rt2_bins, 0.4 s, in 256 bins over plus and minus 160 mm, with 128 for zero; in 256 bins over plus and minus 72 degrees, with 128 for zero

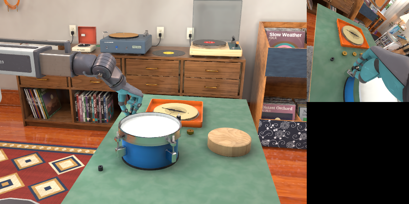R 649 -215 125, -1 1 -100, 91 42 0, 7, tips 15 37 121, 23 59 122, 6 58 122, -8 28 64, -17 31 56. Base. Camera 449 -1343 592, 24 91 -35, 97 -25 0

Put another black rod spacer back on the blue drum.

0 128 128 127 128 128 128 255 128 124 130 129 129 128 128 130 129 128 128 128 128 128 128 128 128 128
